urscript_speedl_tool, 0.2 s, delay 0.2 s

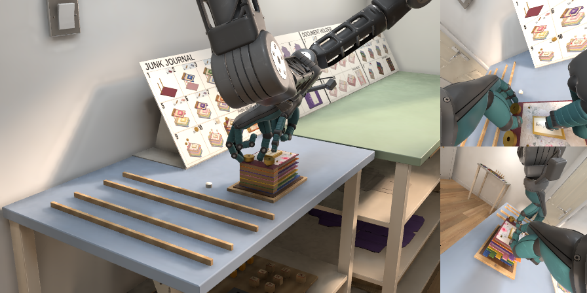R 154 418 1267, -8 99 -13, -58 -16 -80, 0, tips 33 78 95, 28 110 121, 5 40 64, -10 38 59. L 70 408 1163, 1 100 0, 100 -1 -7, 30, tips 15 -24 124, 24 -69 125, 6 -69 126, -10 -40 66. Base. Camera 496, 0 32 95, 100 0 0

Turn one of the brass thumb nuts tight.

speedl(in_tool([0.000, 0.000, 0.000, 0.00, 0.00, 0.00]), a=5) # right
rq_move(255) # right
set_thumb([0.000, 0.000, 0.000]) # right
set_index([0.000, 0.000, 0.000]) # right
set_middle([0.000, 0.000, 0.000]) # right
set_ring([0.000, 0.000, 0.000]) # right
speedl(in_tool([0.002, 0.000, 0.003, 0.00, 0.03, -0.25]), a=5) # left
rq_move(175) # left
set_thumb([0.000, 0.000, 0.000]) # left
set_index([0.000, 0.000, 0.000]) # left
set_middle([0.000, 0.000, 0.000]) # left
set_ring([0.000, 0.000, 0.000]) # left
set_base([0.000, 0.000, 0.00])
